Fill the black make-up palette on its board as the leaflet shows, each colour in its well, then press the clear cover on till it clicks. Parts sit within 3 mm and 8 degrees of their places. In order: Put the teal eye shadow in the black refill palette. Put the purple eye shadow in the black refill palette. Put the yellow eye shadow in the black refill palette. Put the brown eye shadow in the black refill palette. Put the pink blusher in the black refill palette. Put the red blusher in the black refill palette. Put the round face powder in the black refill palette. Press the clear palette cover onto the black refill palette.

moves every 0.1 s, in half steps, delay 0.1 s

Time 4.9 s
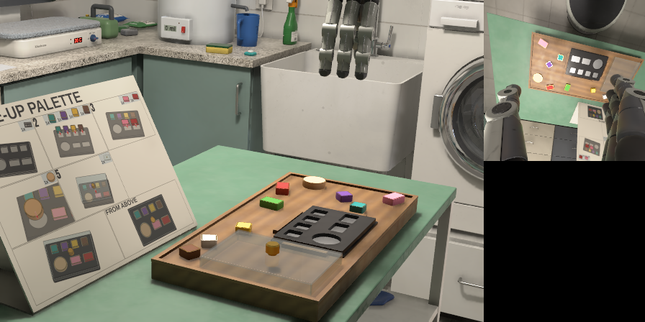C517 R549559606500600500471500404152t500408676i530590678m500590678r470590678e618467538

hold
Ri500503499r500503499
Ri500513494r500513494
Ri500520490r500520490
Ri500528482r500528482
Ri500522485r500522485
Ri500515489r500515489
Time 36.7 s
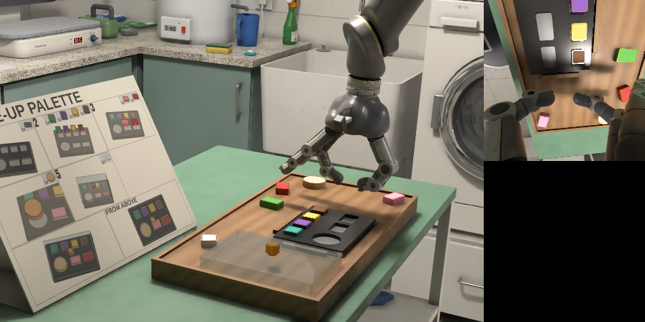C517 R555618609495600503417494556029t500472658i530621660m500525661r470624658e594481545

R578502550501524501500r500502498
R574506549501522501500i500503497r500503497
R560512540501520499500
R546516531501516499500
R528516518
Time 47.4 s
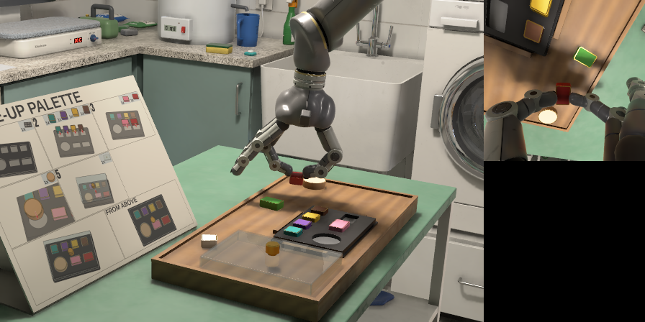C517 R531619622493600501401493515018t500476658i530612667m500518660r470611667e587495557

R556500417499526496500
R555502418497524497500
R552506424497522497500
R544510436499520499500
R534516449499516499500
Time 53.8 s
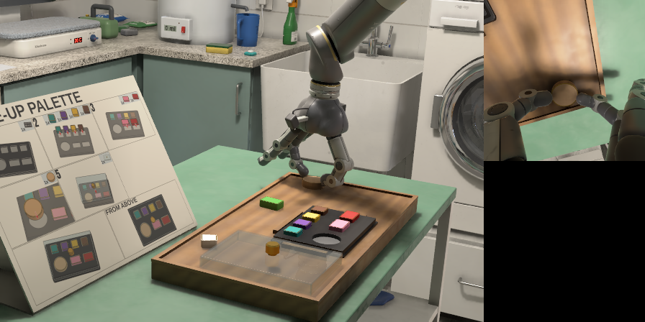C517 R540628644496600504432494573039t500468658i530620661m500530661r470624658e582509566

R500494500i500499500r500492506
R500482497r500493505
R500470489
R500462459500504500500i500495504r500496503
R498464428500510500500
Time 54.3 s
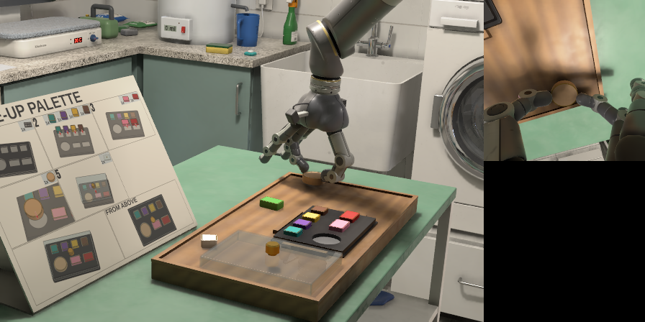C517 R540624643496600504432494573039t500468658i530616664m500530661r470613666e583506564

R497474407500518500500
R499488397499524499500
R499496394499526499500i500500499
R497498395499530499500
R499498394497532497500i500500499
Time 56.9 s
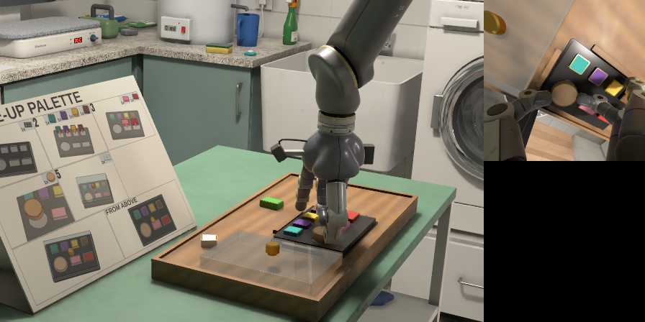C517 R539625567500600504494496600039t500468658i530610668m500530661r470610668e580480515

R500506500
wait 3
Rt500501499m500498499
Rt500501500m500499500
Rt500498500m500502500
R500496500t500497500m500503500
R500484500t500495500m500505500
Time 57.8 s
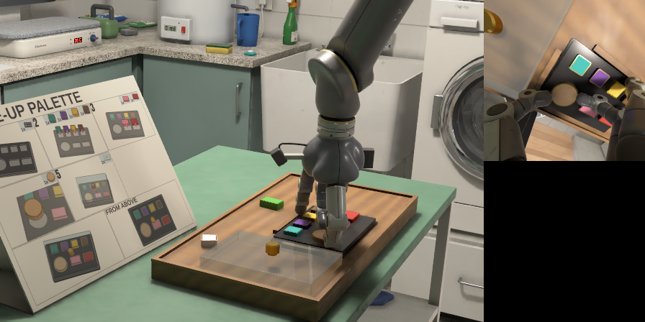C517 R539627567500600504493496600039t500467658i530610668m500530661r470610668e579481516

R497468497501504501500t500496500i500507495r500507495
R486450485503512500500i500510492r500510492
R471442469501522499500t500499500i500511491r500511492
R451456450501530499500i500508493r500508494e498498439
R438474437501534499500i500506496r500505496e484512436
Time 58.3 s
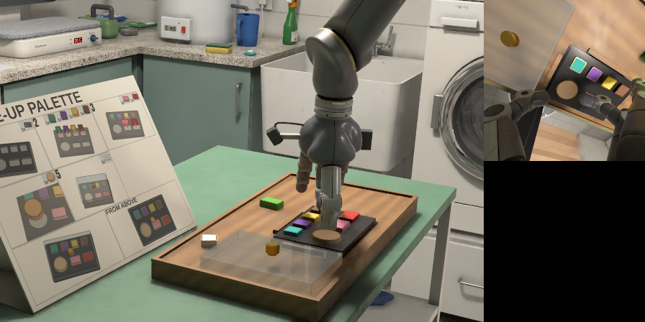C517 R536616563500600505503495600048t500463658i530618662m500535661r470619661e583477509

R434492433501534499500e475522438
R437504436501534499500i500502499r500501499
R446512446501532499500r500503497
R457516458500528500500r500503497
R475518474500520500500
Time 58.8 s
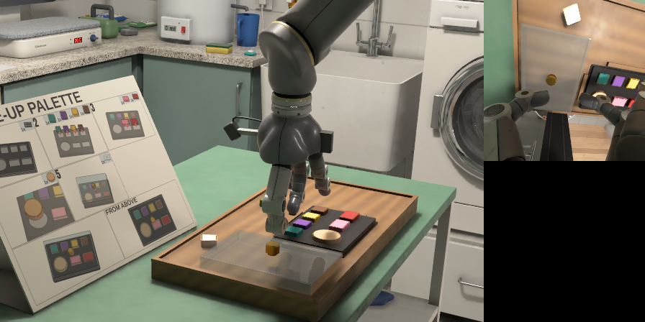C517 R520614546503600506535493593048t500463658i530625657m500535661r470622659e577483493

R490518490501510501500r500503497
R497512497
hold
R500500500
hold
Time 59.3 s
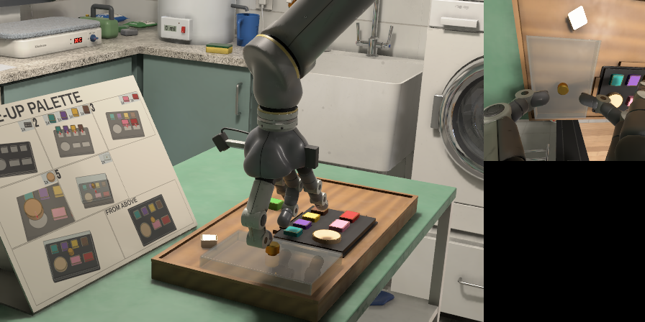C517 R516618543503600507544493589048t500463658i530625657m500535661r470622659e573486490

hold
R500516503t500504499m500496499r500503497
R500530503m500495499
R499530501
R500524500t500503500m500495500r500503497
Rt500503500m500499500r500503497
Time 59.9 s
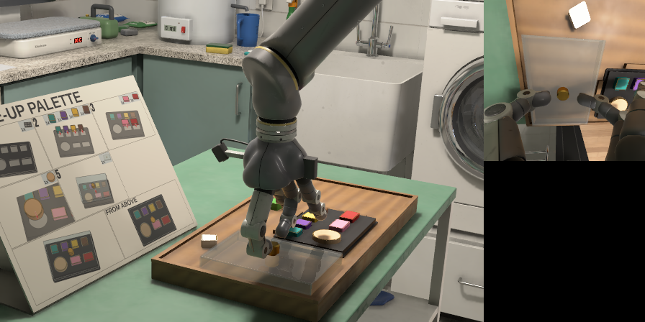C517 R516623543503600507544493589041t500466658i530625657m500531660r470621660e571489491

R500504500t500504499i500497503m500498499r500500499
Rt500501500i500500499m500499500r500504497
Rt500501499i500498502m500497499r500502498
Rt500502501i500502498m500498501r500506495
Rt500504501m500496501
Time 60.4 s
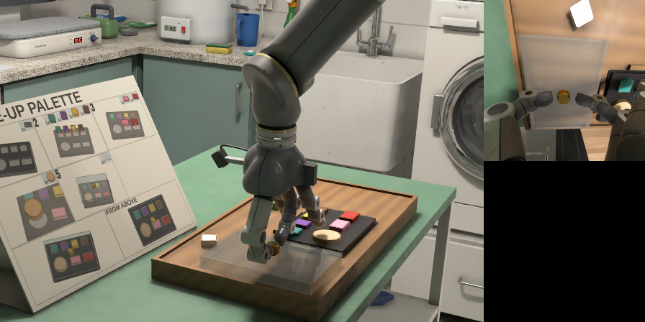C517 R516624543503600507544493589035t500469657i530623658m500528659r470620661e570490491

Rm500496501
Rt500504500m500495500
Rt500504500m500495500
Rm500495500
Rt500503500m500495500
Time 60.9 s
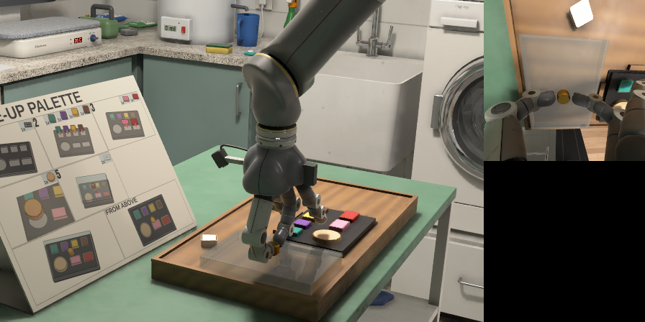C517 R516624543503600507544493589025t500474658i530622660m500522660r470624657e570490491

Rt500504500m500495500
Rm500499500
Rt500500499m500498499
Rt500501498i500501499m500495497r500498502
Ri500496503m500494497r500493506
Rt500503498i500494505m500494497r500491508
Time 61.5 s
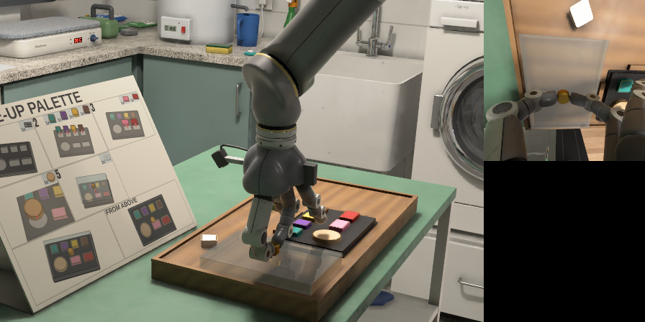C517 R516624543503600507544493589019t500476658i530621661m500518660r470624658e570490491

R500496500i500494505m500495498r500491507
R500492500i500496503r500493505
R500480500r500496503
R503470503500496500500
R514464520499474499500
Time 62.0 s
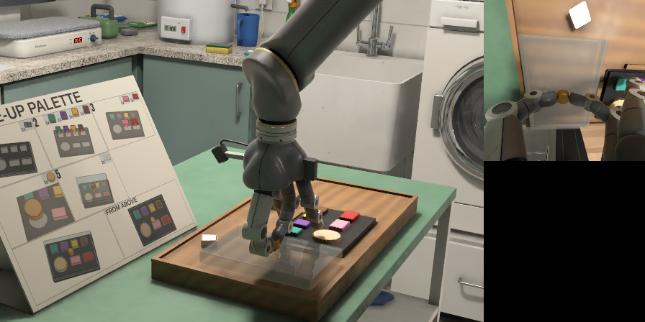C517 R516622543503600507544493590018t500476658i530612668m500517660r470609670e571489491

R527464540499450499500i500499501r500502499
R534474553500440500500
R537484556500438500500
R538492555500438500500
R538496558500438500500
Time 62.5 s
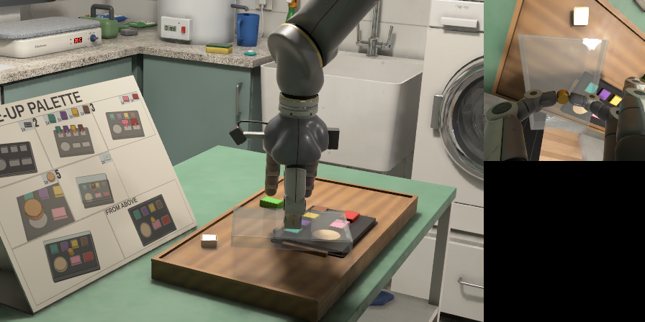C517 R524615555500600507495493600018t500476658i530610669m500517660r470611668e579480501

R539498559500438500500
R538500558499440499500
R537502556500440500500
R538504558500438500500
R538508555500438500500
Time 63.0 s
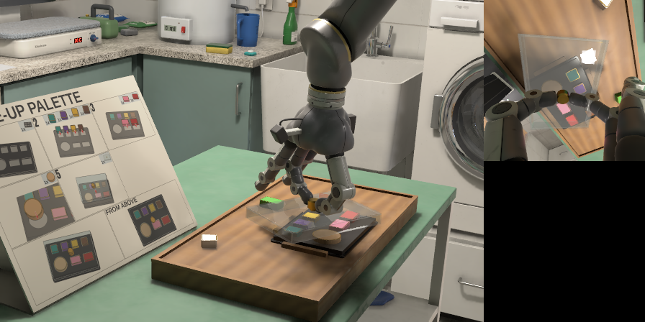C517 R533615570496600506444493583018t500476658i530610669m500517660r470611668e586476518

R532512549500440500500
R522516532500452500500
R509516516500468500500
R503512506500484500500
hold
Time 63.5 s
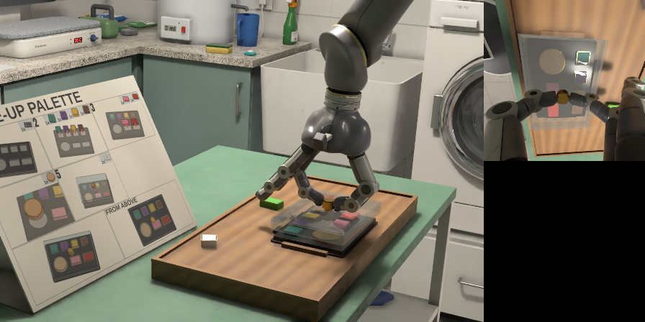C517 R540619581494600503411493545018t500476658i530610669m500517660r470611668e591476531

hold
hold
R500502500
R500506500
R499510501
R499510501500498500500
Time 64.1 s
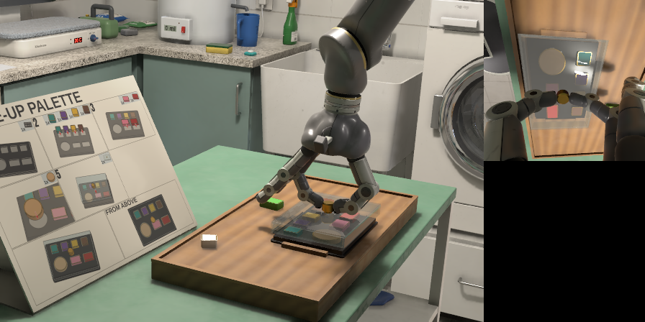C517 R540620581494600503411493545018t500476658i530610669m500517660r470611668e590477532

R500508500
R500508500
R500508500
hold
hold
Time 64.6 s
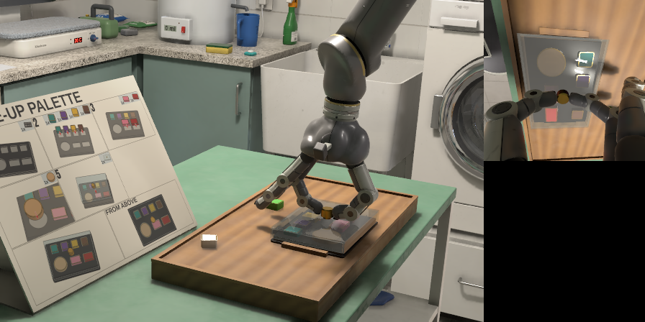C517 R540623581494600503410493544018t500476658i530610669m500517660r470611668e589478533

R500508500
R500516500
R500520500
R500524500
R500526500
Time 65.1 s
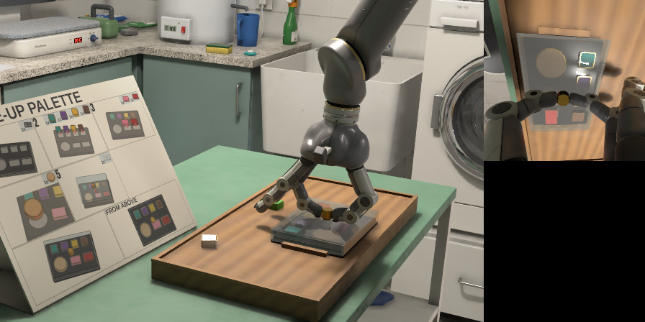C517 R540625581494600503411493544017t500477656i530610669m500517659r470611668e588479534

R500528500
R499530501
R499528501
R499510501
R499492501
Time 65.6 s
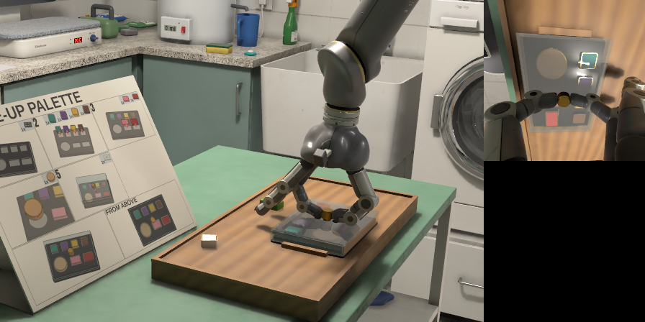C517 R540625581494600503411494544017t500477653i530610669m500518658r470611668e587480535

R500490500
R500494500
hold
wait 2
R500500500r500499500
Rt500501499m500498499r500499500
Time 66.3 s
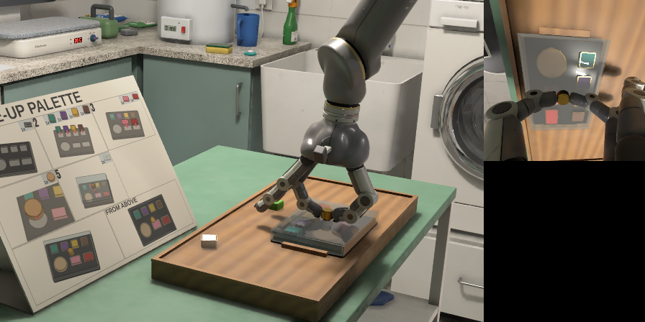C517 R540624581494600503410493544018t500476657i530610669m500518660r470611668e588479534

Rt500499500i500501500m500501500r500501500
Rt500498500m500502500
Rt500496500m500504500r500501500
R500496500t500495500m500505500
R500484500t500493500i500507495m500508499r500506495
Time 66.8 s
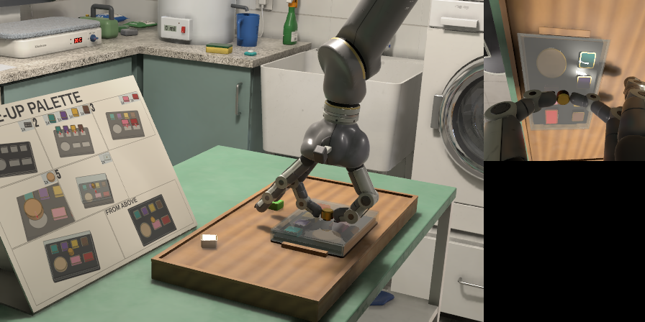C517 R540624581494600503410493544022t500475657i530610669m500520661r470611668e588479534

R500468500t500497500i500511492r500508494
R503444497t500499501i500511491r500506496
R506424497i500508493m500502500r500506495
R511416495i500505495r500506495
R517418492i500504497r500508493
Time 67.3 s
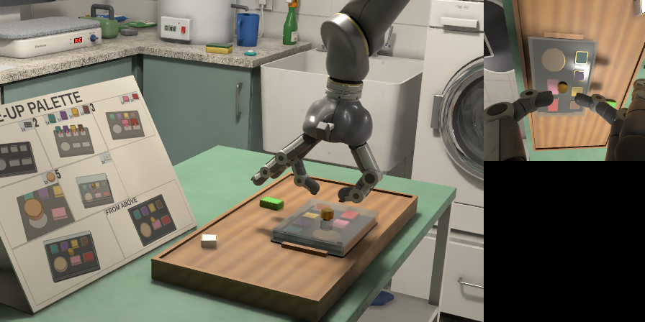C517 R541612581493600503410493544034t500470658i530621660m500527660r470617664e595473529

R519430491
R517444492
R513460493
R509476495
R504488499
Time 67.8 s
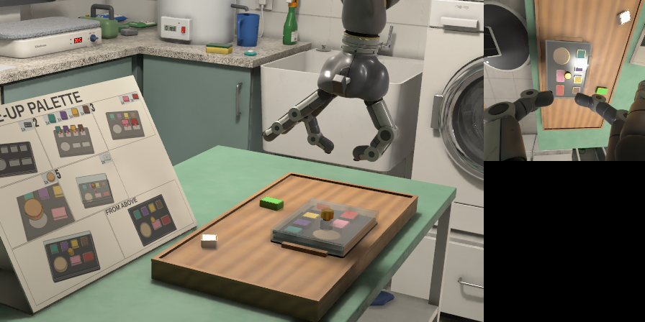C517 R545594578493600503411492544034t500470658i530625657m500528660r470625657e607465522

hold
hold
hold
hold
hold
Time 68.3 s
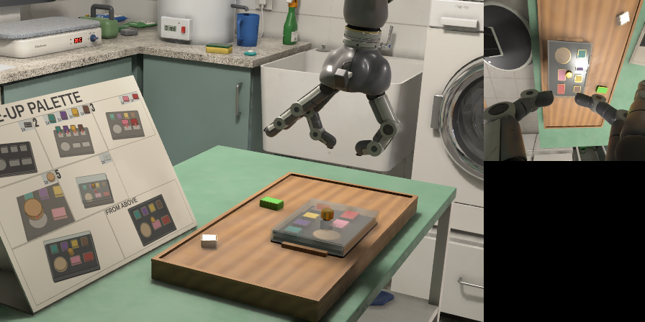C517 R546593578494600503410493544034t500470658i530625657m500528660r470625657e608465522

hold
hold
hold
hold
hold
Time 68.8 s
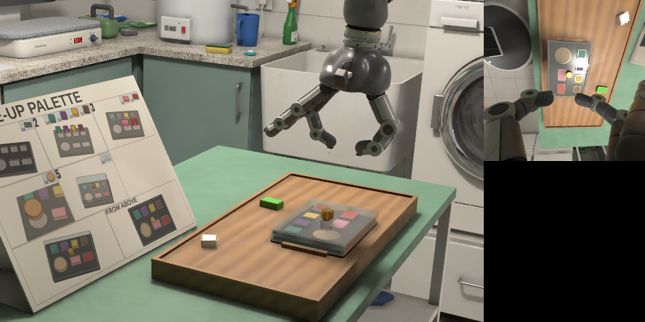C517 R546593578494600503410493544034t500470658i530625657m500528660r470625657e608465522

done
